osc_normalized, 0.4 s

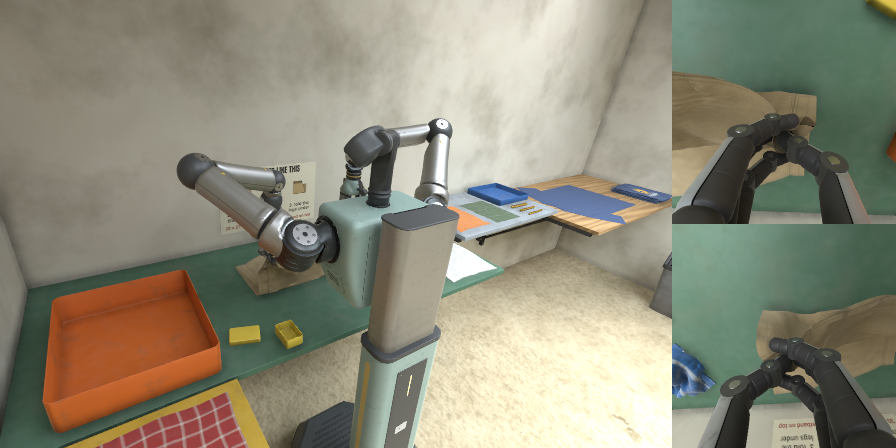R 414 -178 270, 0 0 -100, 1 100 0, 0, tips 0 0 141, 23 -6 141, 0 15 149, -23 -6 141. L 428 158 138, 0 1 -100, 2 100 1, 0, tips 0 0 141, 23 6 141, 0 -16 149, -23 5 142. Base. Camera -659 634 830, 75 -52 -42, -55 -84 7

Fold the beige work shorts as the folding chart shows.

[0.209, -0.007, -0.026, 0.000, 0.000, 0.000, 1.00, 0.000, 0.000, 0.000, 0.000, 0.000, 0.000, 0.000, 0.000, 0.000, 0.000, 0.000, 0.000, 0.116, -0.001, 0.000, 0.000, 0.000, 0.000, 1.00, 0.000, 0.000, 0.000, 0.000, 0.000, 0.000, 0.000, 0.000, 0.000, 0.000, 0.000, 0.000, 0.000, 0.000, 0.000]
